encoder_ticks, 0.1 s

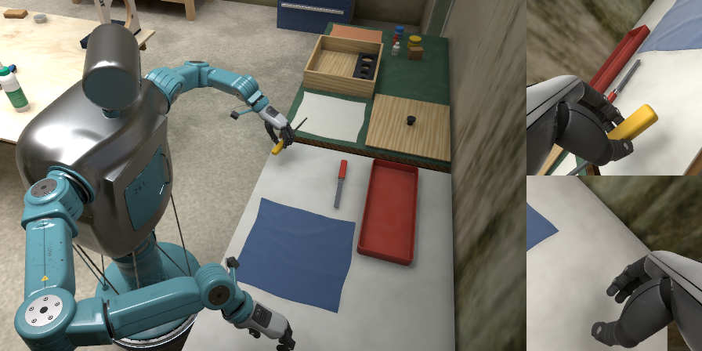R joints 109 56 -99 97 -114 60 -130, 623 -297 93, 0 0 -100, 100 0 0, 40, tips 15 20 124, 21 74 125, 4 75 125. L joints -14 64 28 137 54 -57 19, 455 353 73, 26 0 -97, -93 26 -25, 17, tips 15 -29 124, 22 -61 126, 4 -62 125. Torso joints 209. Base. Camera 723 -630 962, -23 66 -72, 95 32 0
3290,2682,924,3156,749,2727,565,40,15,20,124,21,74,125,4,75,125,1892,2781,2362,3602,2662,1396,2265,17,15,-29,124,22,-61,126,4,-62,125,209,0,0,2048

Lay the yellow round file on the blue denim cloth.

3291,2683,925,3156,750,2727,564,40,15,20,124,21,74,125,4,74,125,1997,2794,2250,3613,2615,1362,2329,2,17,-45,120,21,-51,123,4,-57,123,209,0,0,2048
